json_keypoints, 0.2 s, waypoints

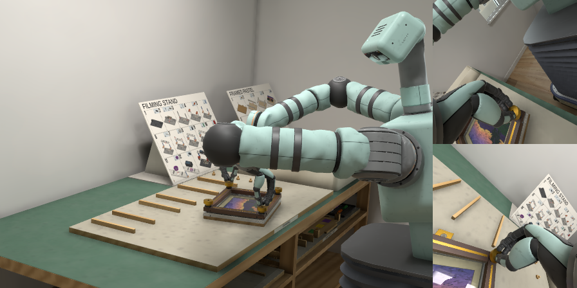R 630 -135 81, 0 -1 -100, 97 -25 0, 4, tips 13 32 103, 20 48 105, 5 49 105. L 441 26 82, 0 1 -100, 32 95 1, 8, tips 13 -29 104, 20 -50 106, 6 -50 105. Base. Camera -228 1447 560, 49 -85 -20, -86 -50 4
{"right": {"points": [630.4, -134.0, 201.4, 618.5, -131.9, 81.4, 641.5, -137.7, 81.4], "thumb": [12.7, 32.1, 103.3], "index": [19.7, 48.3, 105.0], "middle": [5.4, 48.7, 104.9]}, "left": {"points": [440.8, 24.5, 202.2, 445.4, 39.2, 82.4, 436.5, 12.8, 82.1], "thumb": [12.9, -29.3, 104.4], "index": [19.6, -50.0, 105.5], "middle": [5.5, -49.6, 105.3]}, "base": [0.0, 0.0, 0.000]}

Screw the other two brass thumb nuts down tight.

{"right": {"points": [630.3, -134.4, 200.9, 616.4, -136.9, 80.9, 643.8, -131.7, 80.9], "thumb": [12.5, 28.5, 104.3], "index": [19.8, 49.0, 105.3], "middle": [5.4, 49.6, 105.6]}, "left": {"points": [441.6, 24.8, 201.9, 440.5, 40.0, 82.0, 443.5, 12.5, 81.7], "thumb": [12.7, -29.1, 104.4], "index": [19.5, -49.9, 105.5], "middle": [5.6, -50.3, 106.1]}, "base": [0.1, 0.0, 0.000]}
